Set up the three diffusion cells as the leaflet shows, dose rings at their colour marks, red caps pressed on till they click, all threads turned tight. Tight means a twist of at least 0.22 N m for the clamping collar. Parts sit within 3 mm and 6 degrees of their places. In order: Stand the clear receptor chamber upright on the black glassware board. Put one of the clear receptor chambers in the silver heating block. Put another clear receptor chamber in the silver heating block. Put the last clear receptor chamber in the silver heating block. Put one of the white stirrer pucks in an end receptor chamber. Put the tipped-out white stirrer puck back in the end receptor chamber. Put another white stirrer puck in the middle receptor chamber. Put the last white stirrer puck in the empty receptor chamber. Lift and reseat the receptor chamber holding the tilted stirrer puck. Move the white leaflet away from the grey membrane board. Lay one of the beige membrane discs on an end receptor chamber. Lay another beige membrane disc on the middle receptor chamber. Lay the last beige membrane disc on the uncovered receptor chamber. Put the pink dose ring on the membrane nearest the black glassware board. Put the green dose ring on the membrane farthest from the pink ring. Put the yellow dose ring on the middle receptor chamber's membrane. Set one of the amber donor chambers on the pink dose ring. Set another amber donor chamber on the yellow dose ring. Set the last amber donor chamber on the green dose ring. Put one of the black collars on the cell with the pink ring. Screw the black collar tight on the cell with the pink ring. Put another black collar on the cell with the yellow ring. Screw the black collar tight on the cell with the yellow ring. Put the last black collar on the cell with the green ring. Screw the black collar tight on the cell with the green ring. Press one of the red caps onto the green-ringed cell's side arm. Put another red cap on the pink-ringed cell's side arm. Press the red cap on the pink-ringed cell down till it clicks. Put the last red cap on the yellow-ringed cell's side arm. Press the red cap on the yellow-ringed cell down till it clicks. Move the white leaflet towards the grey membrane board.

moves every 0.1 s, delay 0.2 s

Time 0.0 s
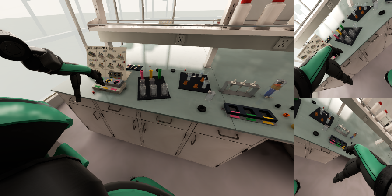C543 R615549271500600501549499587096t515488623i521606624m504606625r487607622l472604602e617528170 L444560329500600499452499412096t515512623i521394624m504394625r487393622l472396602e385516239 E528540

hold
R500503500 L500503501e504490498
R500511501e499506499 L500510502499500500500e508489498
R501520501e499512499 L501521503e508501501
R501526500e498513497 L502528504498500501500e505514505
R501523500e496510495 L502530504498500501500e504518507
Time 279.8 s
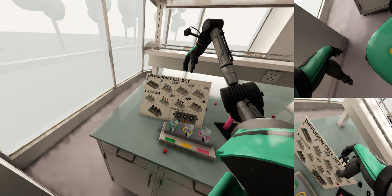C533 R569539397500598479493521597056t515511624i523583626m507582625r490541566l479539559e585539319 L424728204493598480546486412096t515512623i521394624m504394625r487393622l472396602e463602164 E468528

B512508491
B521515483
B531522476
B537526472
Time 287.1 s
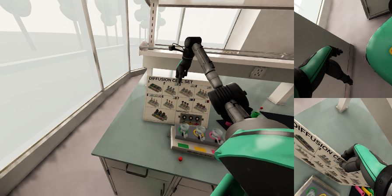C533 R559557395498591459504541591000t515541623i523553625m505552624r490540562l479539555e579543321 L424728204493598481546486412096t515512623i521394624m504394625r487393622l472396602e461602165 E468528

R497484468512500499500i496485493r500500497l500500498e544498474
R497483466512500499500e542493472
R496482468511500499500e535489474
R496480473510500500500t502525488i494487494r499501498l500501499e526487479
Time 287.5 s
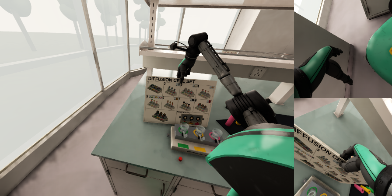C533 R558552384501597476505524597000t516540624i526552625m506552624r491540558l479540553e595544312 L424728205493598481546486412096t515512623i521394624m504394625r487393622l472396602e461602165 E468528

R497478481507500500500e513490489
R498479491
R499484498r500501499l500501499
hold
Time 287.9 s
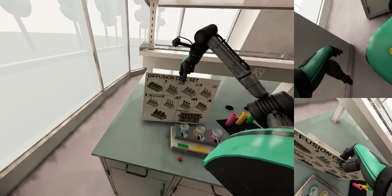C533 R557545376502599487505513599000t515540624i525552625m506553625r490541557l479541552e602541306 L424728205493598481546486412096t515512623i521394624m504394625r487393622l472396602e461602165 E468528

hold
Rr500502499
hold
R499497499500498500500
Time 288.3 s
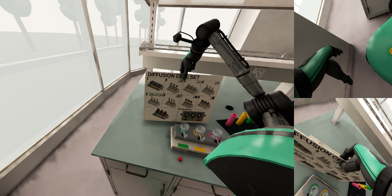C533 R556542376502599486505514599000t515540624i524552625m506553624r490542556l478542551e600541308 L424728204493598481546486412096t515512623i521394624m504394625r487393622l472396602e461602165 E468528

R496495498500494500500
R489496495500489500500
R479499492500486500500
R469502490501484500500
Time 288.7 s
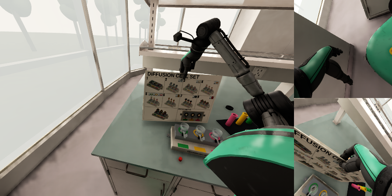C533 R555541375503599486497514599000t515540624i524552625m506553624r490543556l478542551e600541308 L424728204493598481546486412096t515512623i521394624m504394625r487393622l472396602e461602165 E468528

R463503491501483501500
R461503494500483501500
R462500498500483501500
R465497504500484501500
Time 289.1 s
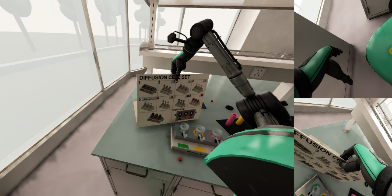C533 R543543373506599488477513596000t515540624i524552625m506553625r490543556l478542551e597543311 L424728205493598481546486412096t515512623i521394624m504394625r487393622l472396602e461602165 E468528

R470494508500484500500
R474494511501484500500
R479495512501483501500
R485499510501485501500
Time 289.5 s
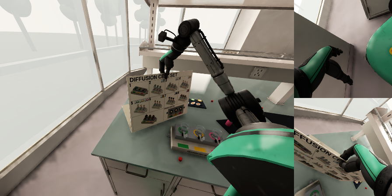C533 R528541375508599490452513587000t515540624i524552625m506553625r490543556l478542551e584546319 L424728204493598481546486412096t515512623i521394624m504394625r487393622l472396602e461602165 E468528

R490502506501488501500t504525489i496486494m499488493
R494507503500493500500
R498511500500496500500
R498516501
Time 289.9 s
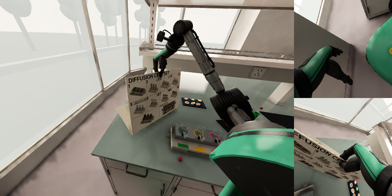C533 R523542379509599492438512578000t516540624i526551625m508553624r490543556l478542551e580546321 L424728204493598481546486412096t515512623i521394624m504394625r487393622l472396602e461602165 E468528

R497518503499499499500
R493517508497500497500
R487512515494500495500
R481509520492500493500
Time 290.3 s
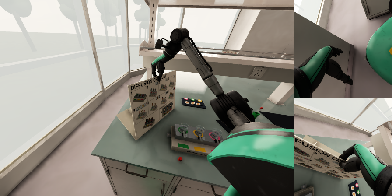C533 R522550380512599490437515576000t516539624i527550625m509552624r490543556l478542551e579549321 L424728205493598481546486412096t515512623i521394624m504394625r487393622l472396602e461602165 E468528

R479509521492500493500
R481509520492500492500
R482510519492500492500
R484510517494500493500t504526488m496488493
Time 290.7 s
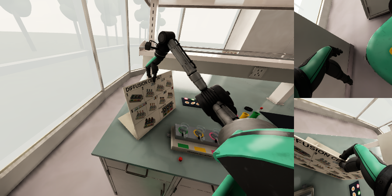C533 R515554388521595478439531573000t516539624i527550625m509552624r490543556l478542551e563544326 L424728204493598481546486412096t515512623i521394624m504394625r487393622l472396602e461602165 E468528

R488509513496500495500
R492506509497500497500
R496503505498500498500
hold
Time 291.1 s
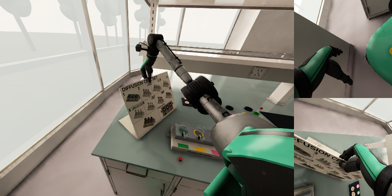C533 R510558393528591471441541570000t515539624i526550625m504553624r490543556l478542551e553539328 L424728204493598481546486412096t515512623i521394624m504394625r487393622l472396602e461602165 E468528

R500499500
hold
hold
Rt503514495i496493497m501494497
Rt499500500i500499500m500499500
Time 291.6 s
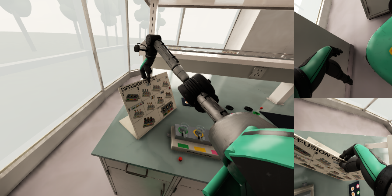C533 R509558394530591470442542570000t515539624i526551625m503553624r490543556l478542551e549537328 L424728205493598481546486412096t515512623i521394624m504394625r487393622l472396602e461602165 E468528

Rt500499500i500501500m500501500
Rt500499500i501501500m499501500
R500500500t501499499i500502499m499502499
Rt501498499i500503499m500502499
Rt500492500i501511500m501510500r500498504l500499503
Rt500487501i499516501m501515501r500499503
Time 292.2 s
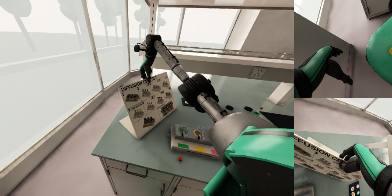C533 R509558394529591470442542570003t515536624i527554624m503556624r490543556l478542551e549537328 L424728205493598481546486412096t515512623i521394624m504394625r487393622l472396602e461602165 E468528

Rt500484501i500517501m502518501r500498507l501497504
Rt500483500i498517500m502518500r500499504l501499504
Rt500487500i498513500r500500504
Ri497508500m501506500r500500502l500500503
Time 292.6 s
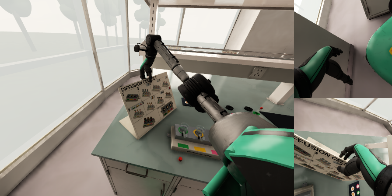C533 R509558394529591470442542570041t515519625i526574625m505576625r490541562l479539556e549537328 L424728205493598481546486412096t515512623i521394624m504394625r487393622l472396602e461602165 E468528

Rr500500502
Rl500500502
Rr500499501
Rr500499501
R500494500
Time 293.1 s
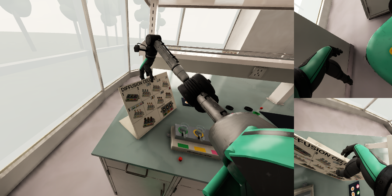C533 R509558394529591470442542570056t515511625i523582625m506582625r490540565l478539559e549537328 L424728205493598481546486412096t515512623i521394624m504394625r487393622l472396602e461602165 E468528

R500484500
R500474500
R500468499
R502470500501502500500
R504476500502506501500
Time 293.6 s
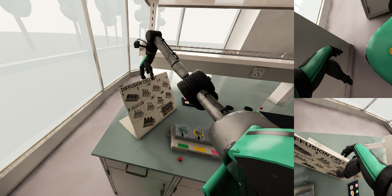C533 R509551394529591470442542570056t515511625i523582625m506582625r490540566l478539559e546531328 L424728205493598481546486412096t515512623i521394624m504394625r487393622l472396602e461602165 E468528

R513483502503511502500
R525486504504514503500
R537492507504516503500
R545500509504516503500
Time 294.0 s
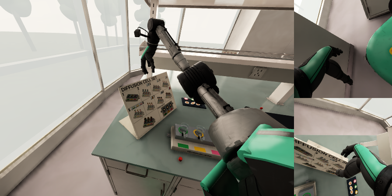C533 R512542395524592470449539577056t515511625i523582625m506582625r490540566l478539559e549528328 L424728205493598481546486412096t515512623i521394624m504394625r487393622l472396602e461602165 E468528

R549508510504515503500e540514497
R550513510504514503500
R549516510504514502500
R547518511504513502500
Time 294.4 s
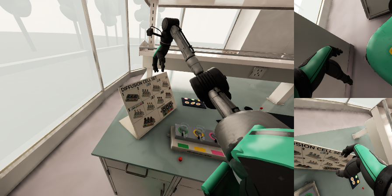C533 R530542398513595471466531589056t515511625i523582625m506582625r490540566l478539559e565534327 L424728205493598481546486412096t515512623i521394624m504394625r487393622l472396602e461602165 E468528

R546522512504512501500
R545524512504512501500
R539523511504511501500
R530518508503508501500
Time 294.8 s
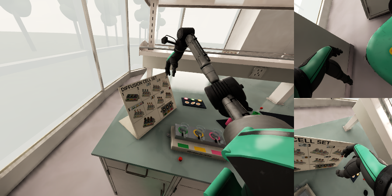C533 R550551403506597475483526595056t515511625i523582625m506582625r490540566l478539559e577540323 L424728205493598481546486412096t515512623i521394624m504394625r487393622l472396602e461602165 E468528

R518512505502505500500
R507505502
hold
hold
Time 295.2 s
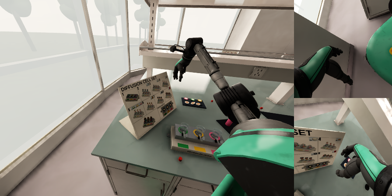C533 R560557406503598478492522597056t515511625i523582625m506582625r490540566l478539559e582542320 L424728204493598481546486412096t515512623i521394624m504394625r487393622l472396602e461602165 E468528

R500500500
Ri500501500
Rt500497500i499504500m500495499
Rt500490501i497512501m499482489
Rt500483500i494515501m499469472
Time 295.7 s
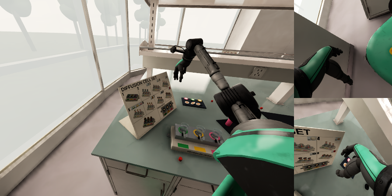C533 R561557406503598478493522597056t515511625i523582625m506582625r490540566l478539559e582542320 L424728205493598481546486412096t515512623i521394624m504394625r487393622l472396602e461602165 E468528

Rt500481498i494518498m500469461
Rm499483465
Ri496507497m500493482
Rm501499495
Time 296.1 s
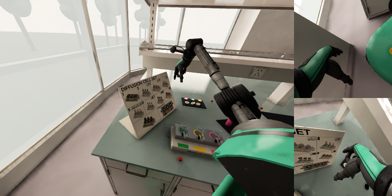C533 R560557406503598479492522597069t515490624i517603625m505545584r490540566l478539559e582542320 L424728205493598481546486412096t515512623i521394624m504394625r487393622l472396602e461602165 E468528

Rm501500496
Rm501500496
hold
hold
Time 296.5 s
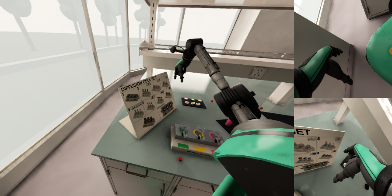C533 R560557406503598478492522597069t515488623i516601625m506544575r490540566l478539559e582542320 L424728205493598481546486412096t515512623i521394624m504394625r487393622l472396602e461602165 E468528

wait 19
R506510503501503500500t500506501i499498500
R514521506502507500500t500512501i499493500
R521532509504510501500t500514500i500491500
R525536512505512501500t500512495i500493498
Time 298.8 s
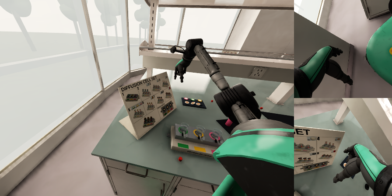C533 R561559406503598479494521598067t515490624i515600626m506544575r490540566l478539559e583543320 L424728205493598481546486412096t515512623i521394624m504394625r487393622l472396602e461602165 E468528

R529539513505513500500t500511489i500491490
R530538514505514500500t501512484i501488483
R530538514505514500500t501510488i501490485e509506493
R531537514505514499500t500505493i500498493
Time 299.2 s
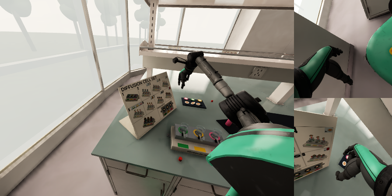C533 R573575412499599485512515598039t515510616i515584620m506544575r490540566l478539559e589548316 L424728205493598481546486412096t515512623i521394624m504394625r487393622l472396602e461602165 E468528

R532536513505514499500t500503498i500497498
R531537512505514499500t500503499i500499500
R530538512505514498500t500507498i500496499m500500498r500500499l501500499
R528538511505513498500t500500499i500499499m500500499r500500501l501500500
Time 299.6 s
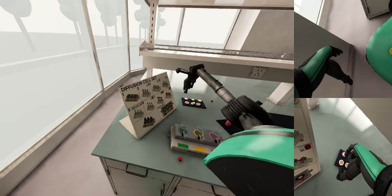C533 R585591418498600492532508595027t516518607i516577608m506544575r490540566l478539559e590551315 L424728205493598481546486412096t515512623i521394624m504394625r487393622l472396602e461602165 E468528

R522532509504511498500t500498500r500500501
R515524506504509498500m500500501l500500501
R507515504503506498500
R504508502502504499500
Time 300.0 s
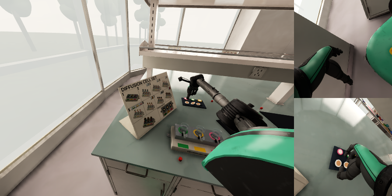C533 R596604421499600497546503589025t516520606i516575607m506544573r490540566l479539559e587554315 L424728205493598481546486412096t515512623i521394624m504394625r487393622l472396602e461602165 E468528

R501503501
hold
hold
hold
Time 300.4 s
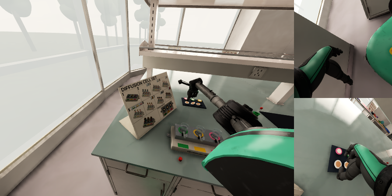C533 R598608423500600500552500585026t516519606i516575607m506544574r490540566l479539560e585556316 L424728205493598481546486412096t515512623i521394624m504394625r487393622l472396602e461602165 E468528

hold
R501504498500503500500
R501510497500507500500
R501515498499507500500
R501517499499504500500
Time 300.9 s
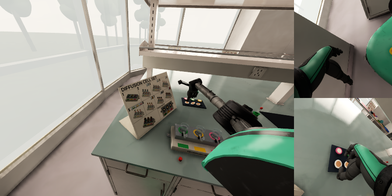C533 R598610422500600500556500583026t516519606i516575607m506544574r490540566l479539560e585557316 L424728205493598481546486412096t515512623i521394624m504394625r487393622l472396602e461602165 E468528

R500515499
R500511499
R500506500
R500504500
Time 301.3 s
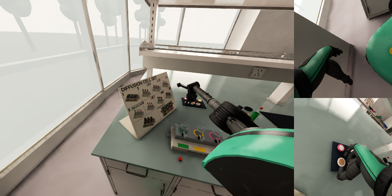C533 R598616422500600499559501581026t516519606i516575607m506544574r490540566l479539560e582558317 L424728204493598481546486412096t515512623i521394624m504394625r487393622l472396602e461602165 E468528

hold
hold
hold
hold
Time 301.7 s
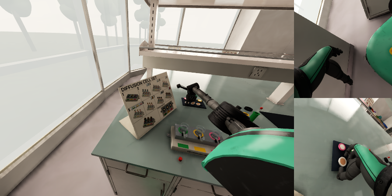C533 R598617422500600499559500581026t516519606i516575607m506544574r490540566l479539560e582559317 L424728205493598481546486412096t515512623i521394624m504394625r487393622l472396602e461602165 E468528

Rt501505500i501495500
hold
Ri500495500
Rt500501500i500495500
hold
Rt500501500i500498500
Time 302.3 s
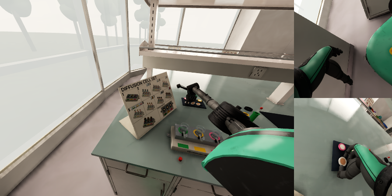C533 R598617422500600499559500581018t517524606i517569607m506544574r490540566l479539560e582559317 L424728205493598481546486412096t515512623i521394624m504394625r487393622l472396602e461602165 E468528

Rt500501499m500500499r500500499l500500499
Rt500503499i500498499m500500497r500500497l500500497
R500497500
R500491500t500504499i500496499m500500497r500500497l501500497
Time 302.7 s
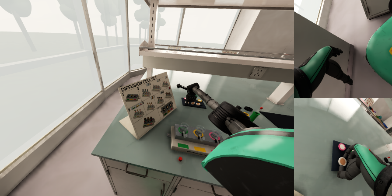C533 R598617422500600500559500581017t517523606i517568608m506544574r490540566l479539559e582559317 L424728205493598481546486412096t515512623i521394624m504394625r487393622l472396602e461602165 E468528

R498485497i501495499m500500497r500500497
R492481492m500500497r500500497l501501498
R485479484m500500497r500500497l500500498
R475478475
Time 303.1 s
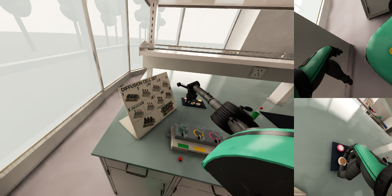C533 R597612420500600500559500581016t517525607i517568608m506544569r490540561l479540555e586558315 L424728204493598481546486412096t515512623i521394624m504394625r487393622l472396602e461602165 E468528

R469479469m500500497r500501498l500501498e532485481
R465481467
R465483467
R464484468m500501499r499501499l500501499
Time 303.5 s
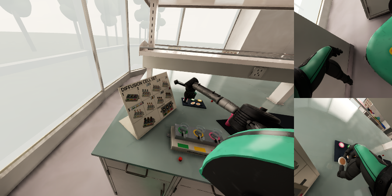C533 R587604411501600501559499581016t517525607i517568608m506544566r491540559l479540553e595555309 L424728205493598481546486412096t515512623i521394624m504394625r487393622l472396602e461602165 E468528

R464483469
R463483469
R463482470
R462482471
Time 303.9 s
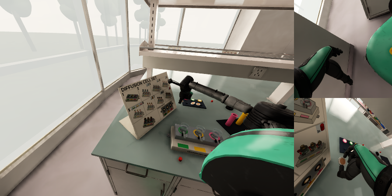C533 R570597397501600501559499581017t517525607i517568608m506545564r490541558l478542552e603548304 L424728205493598481546486412096t515512623i521394624m504394625r487393622l472396602e461602165 E468528

R466483475
R473486480
R483490488
R493496495499501500500
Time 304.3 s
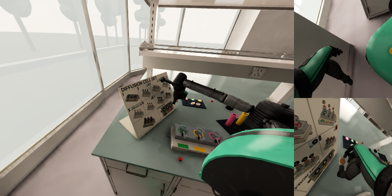C533 R558591387501600501559499581017t517525607i517568608m506545564r490541558l478542552e603548305 L424728205493598481546486412096t515512623i521394624m504394625r487393622l472396602e461602165 E468528

R498499499
R500500500
hold
B498500495
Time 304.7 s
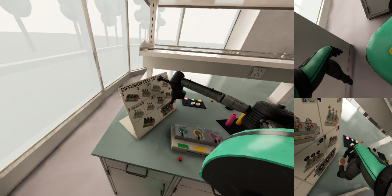C533 R555589385501600500559500581017t517525607i517568608m506545564r490541558l478542552e601549305 L424728205493598481546486412096t515512623i521394624m504394625r487393622l472396602e461602165 E468528

B491501480
B482503463
R502498497 B476504453
B477504454
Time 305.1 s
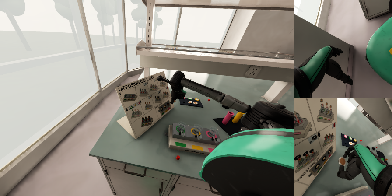C533 R555590384501600499559500580017t517525607i517568608m506545564r490541558l478542552e600549306 L425728204493598480546485412096t515512623i521394624m504394625r487393622l472396602e462602164 E468528

B484502466
B491501482
B488501483
B478501473
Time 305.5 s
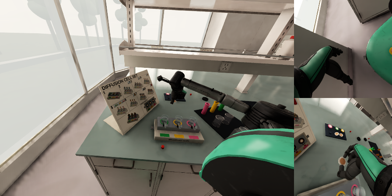C533 R555589385500600500559500581017t517525607i517568608m506545564r490541558l478542552e601549307 L424728205493598481546486412096t515512623i521394624m504394625r487393622l472396602e461602166 E468528

B472501465
B476501472
B486500485
B487500493
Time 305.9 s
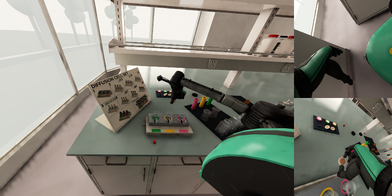C533 R554589385500600500559500580017t517525607i517568608m506545564r490541558l478542552e600549307 L423728206492598481546487412096t515512623i521394624m504394625r487393622l472396602e460602167 E468528

B479500491
B472500489
B476499491
hold
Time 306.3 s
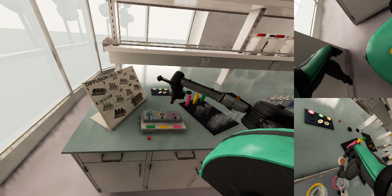C533 R555590384501600499559500581017t517525607i517568608m506545564r490541558l478542552e602549304 L425728203493598480546485412096t515512623i521394624m504394625r487393622l472396602e462601163 E468528

hold
hold
hold
Rt501503499r500501499
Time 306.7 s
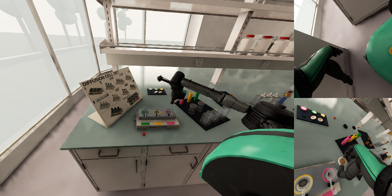C533 R555590384501600499559500581017t517525607i517568608m506545564r490541558l478542552e602549304 L425728204493598480546486412096t515512623i521394624m504394625r487393622l472396602e462602164 E468528

hold
hold
hold
hold
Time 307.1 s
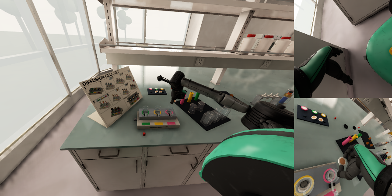C533 R555589385500600500559500581017t518524607i517568608m506545564r490542557l478542552e601549306 L424728205493598481546486412096t515512623i521394624m504394625r487393622l472396602e461602166 E468528

hold
R498494495
R493490491501500501500
R486494485
